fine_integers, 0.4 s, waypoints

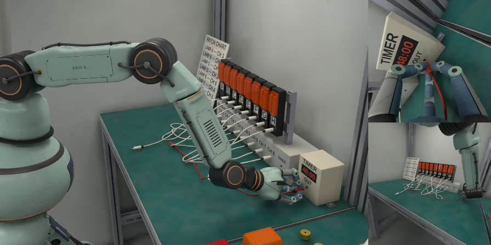R 668 -317 33, 91 0 -42, -42 -1 -91, 6, tips 0 -13 143, 8 4 145, -9 4 146. Base. Camera 23 -1136 681, 32 86 -40, 94 -35 -2
66795,-31725,3256,-15277,15119,-9800,604,0,-1346,14301,824,440,14549,-935,423,14550,0,0,0

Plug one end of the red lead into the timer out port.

67477,-31735,3216,-15278,15116,-9803,1900,0,580,13088,-2047,-1129,12060,2010,-1132,12147,6,-5,-2
